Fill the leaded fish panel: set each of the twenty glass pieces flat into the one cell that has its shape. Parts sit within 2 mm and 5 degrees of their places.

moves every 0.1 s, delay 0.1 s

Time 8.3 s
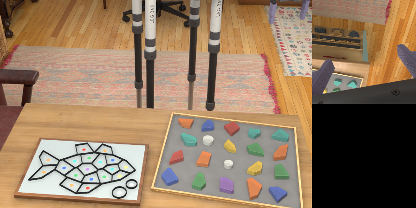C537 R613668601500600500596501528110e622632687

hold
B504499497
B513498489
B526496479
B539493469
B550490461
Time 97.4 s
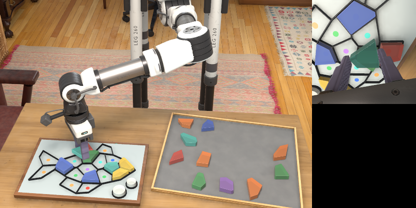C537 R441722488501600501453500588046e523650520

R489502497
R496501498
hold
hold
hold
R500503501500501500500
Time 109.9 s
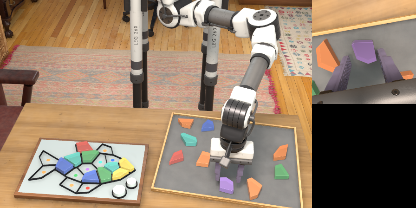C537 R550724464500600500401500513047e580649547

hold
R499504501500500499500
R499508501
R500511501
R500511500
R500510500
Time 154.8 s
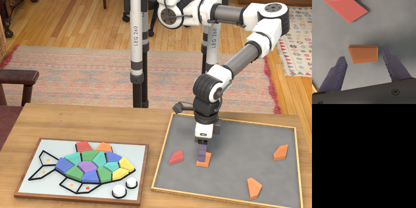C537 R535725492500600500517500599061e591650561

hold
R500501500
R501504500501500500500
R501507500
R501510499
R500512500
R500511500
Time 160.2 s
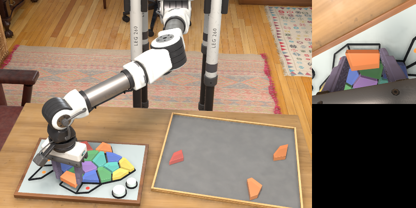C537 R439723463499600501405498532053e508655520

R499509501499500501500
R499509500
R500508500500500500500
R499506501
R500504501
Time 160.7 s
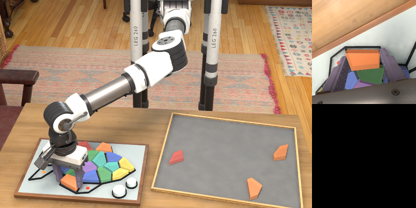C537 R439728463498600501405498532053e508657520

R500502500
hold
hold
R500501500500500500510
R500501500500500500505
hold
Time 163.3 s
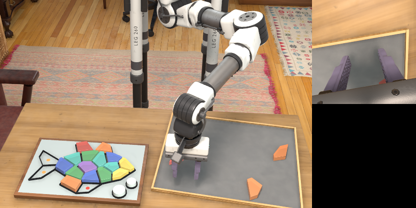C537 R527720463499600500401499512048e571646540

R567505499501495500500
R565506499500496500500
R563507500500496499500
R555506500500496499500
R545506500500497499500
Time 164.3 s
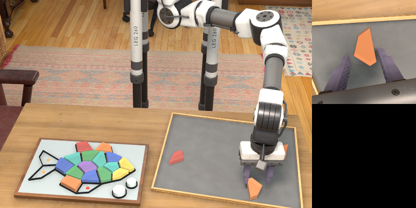C537 R570725463500600500400500501048e583651550

hold
hold
R500503500
R501507500499500501500
R501510500
R500511500
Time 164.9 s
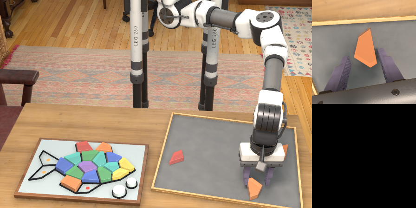C537 R571727463500600500400500501048e584652551

R499510500
R500508500
R500505500
hold
hold
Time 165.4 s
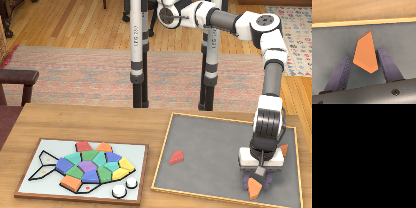C537 R570731463500600499400500501048e584654550

R500500500500500500483
hold
hold
hold
hold
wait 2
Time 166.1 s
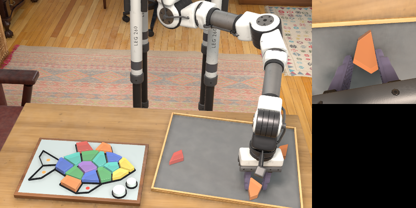C537 R570731463499600499400499501039e584654550

hold
R500494500
R500487500
R497480501500502500500
R491477502500504500500
R477479504500509500500
R464484506501514500500
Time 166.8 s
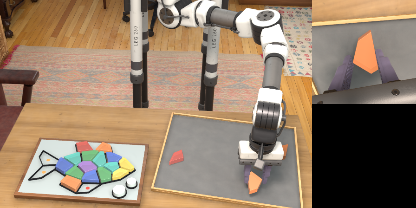C537 R568722464500600499400500505039e583649551

R451489508501520500500
R442492509500524500500
R438496511500525501500
R436499511501526501500
R437499511501526501500
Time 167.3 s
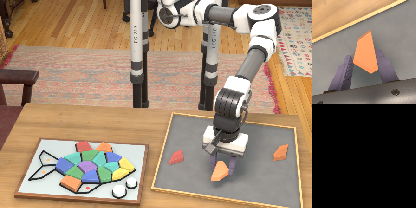C537 R540718468500600500410500544039e578645547

R436500511500526501500
R437500511500525501500
R436500511500526500500
R436500511500526500500
R436500511500526501500
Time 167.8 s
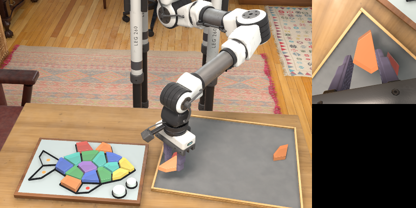C537 R506718474500600500441500581039e566646536

R437500511500526501500
R437500511500525501500
R437499511500525500500
R437499511500526500500
R437500511500526501500
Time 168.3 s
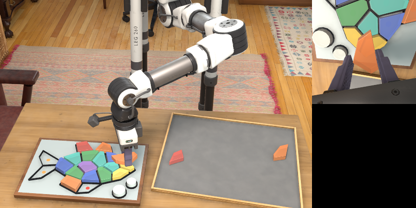C537 R472718479499600501484499599039e545648525

R437502511500526501500
R437504511500526500500
R437505511500526500500
R439506511499525501500
R443507510499523501500
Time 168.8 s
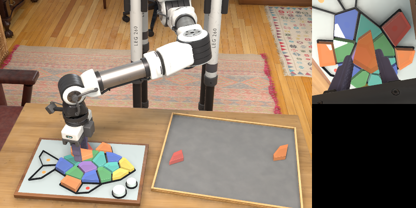C537 R439720484499600502532499595039e518653520

R452506509500519501500
R462506507500515500500
R476504504499510501500
R487502502499505501500
R496501500500502500500
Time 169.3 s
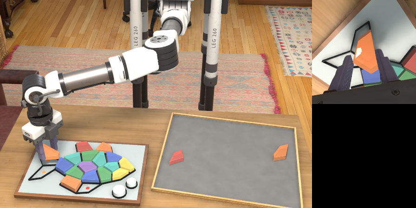C537 R418723488499600501557500582039e502656520

R499500500
R500500500500500500490
hold
hold
hold
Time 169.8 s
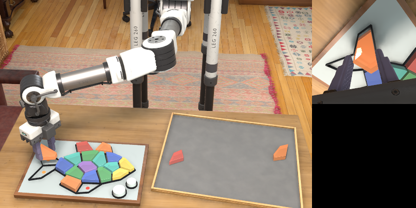C537 R418723488499600501558500582039e501656520

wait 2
R501503500
R501507500
R501509501501501499500
R500510501
R500509500
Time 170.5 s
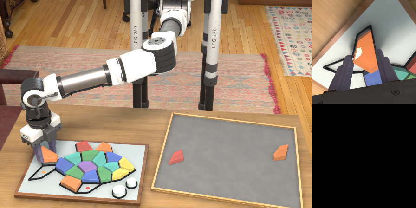C537 R418726488500600502558499581039e501658520

R500507500
R500504500
R500502500
R500501500
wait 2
R500501500500500500510
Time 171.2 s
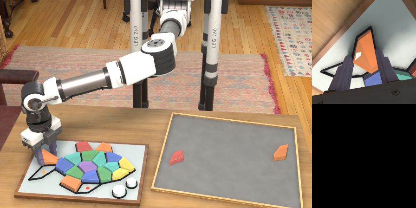C537 R418728488499600502558499581039e501659520

R500501500500500500505
hold
hold
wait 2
R500496500
R500491500
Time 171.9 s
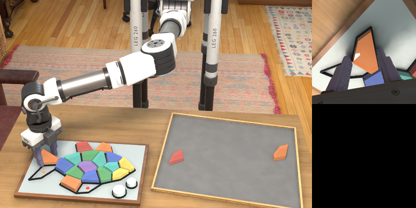C537 R418729488499600502558499581044e501659520

R502485500
R506482500500502500500
R515484501500506500500
R528491501500511500500
R543496501500516500500
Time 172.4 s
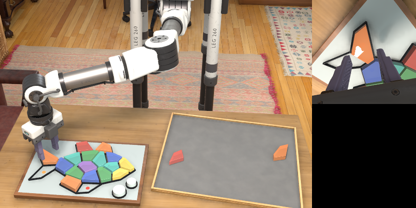C537 R422721488499600501563499577044e508655520

R555497502501520500500
R561497502501522500500
R563498502501523500500
R563499503501524500500
R564500503500524500500
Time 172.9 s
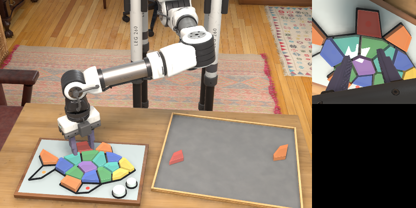C537 R452720490499600501587500549044e539652523

R564501502500524500500
R564502502501524500500
R564503502501524499500
R564504503500524499500
R562505503500523500500
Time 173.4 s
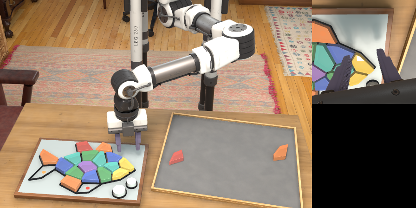C537 R486721491500600501600500506044e567652536

R560506502500522500500
R553506502500520500500
R544506502500517499500
R531505501500512499500
R518504500500507500500
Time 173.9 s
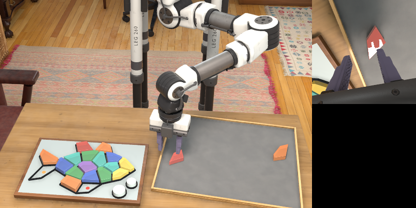C537 R514724493500600500596500471044e583654550

R508502500e504505504
hold
R500500500
hold
hold
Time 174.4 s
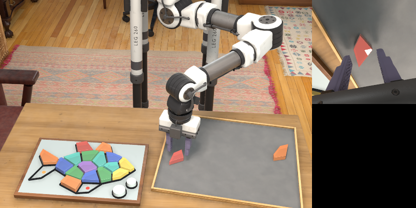C537 R517724493499600500594500467044e585655551

hold
hold
R499500500
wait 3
R500503500500501499500
R501506500
R501509500
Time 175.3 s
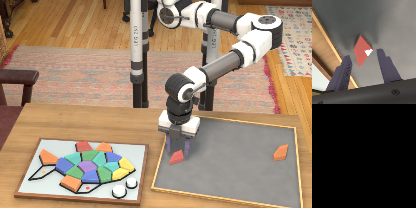C537 R517726493500600500594500466044e584655551

R500510500
R499509500
R500508500
hold
hold
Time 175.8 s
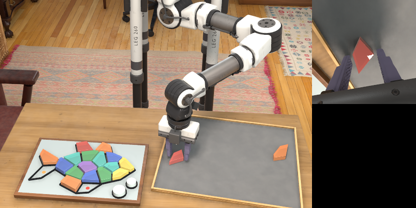C537 R517730493500600500594500466044e584658550

hold
R500500500500501500482
hold
hold
hold
hold
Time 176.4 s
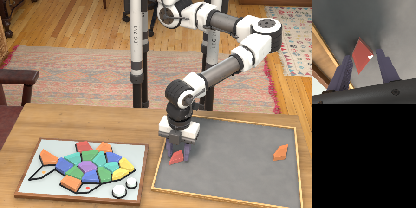C537 R517730493500600500594500466034e584658550

hold
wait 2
R500494500
R499488500500499500500
R498481499500497500500
R495478498501495500500
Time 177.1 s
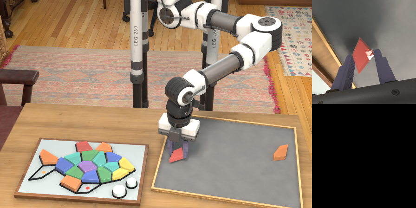C537 R517725493500600500594500467034e584655550

R490480495501488500500
R484486492501480500500
R477490489501473501500
R472493488501468501500
R470496487501466500500
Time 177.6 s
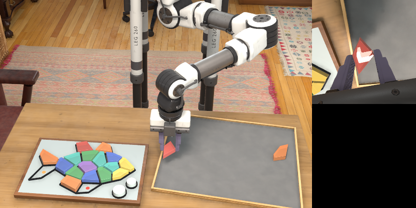C537 R509718489499600502600501499034e579652546

R470499487501465500500
R471500486501465501500
R470500486501465501500
R470500487501465500500
R470500487501465500500
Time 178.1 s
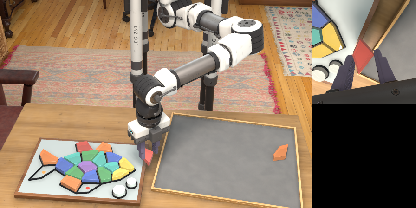C537 R493718482497600504580500559034e566651535

R470500486502465500500
R470500486502465500500
R470500486502465499500
R470500487502465499500
R470501487502465499500
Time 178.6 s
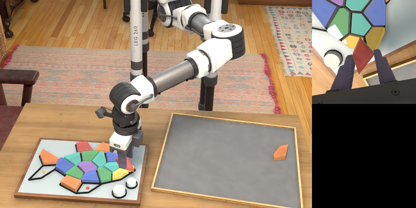C537 R477718474495600506529496596034e551651527

R471502486502464499500
R470503486502464499500
R470505487502465499500
R471507487502467499500
R473507488502468499500
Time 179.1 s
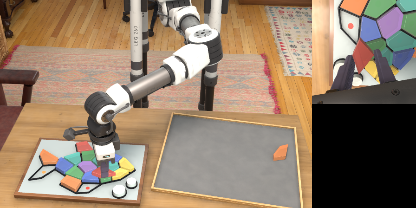C537 R460720466493599508459490591034e531652521

R477506490502473499500
R483505492502479499500
R489504494501487499500
R494503497500493500500
hold
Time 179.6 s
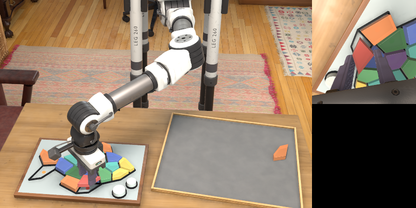C537 R452723462492599509432488573034e521655520

hold
R500500500500500500500
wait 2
R499502499
R499505499
R499507499
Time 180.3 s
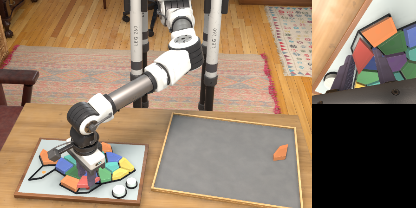C537 R451723462491599508431488571034e520656519

R500507500
R500506500
R500506500
R500504500
R500502500
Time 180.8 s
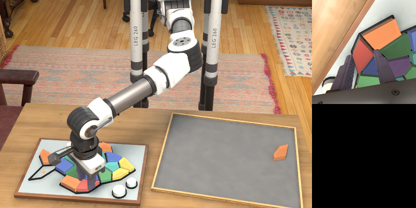C537 R451727462491599508431488571034e520657519

R500501500
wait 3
R500501501501500500510
R500501501501500500505
hold
R500501500
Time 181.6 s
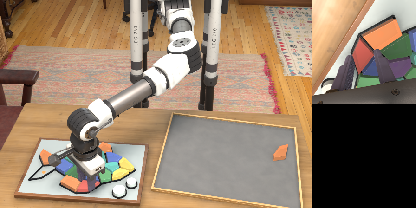C537 R451727462491599509431488571034e520657519

hold
hold
R500499500
R500494500
R501487500
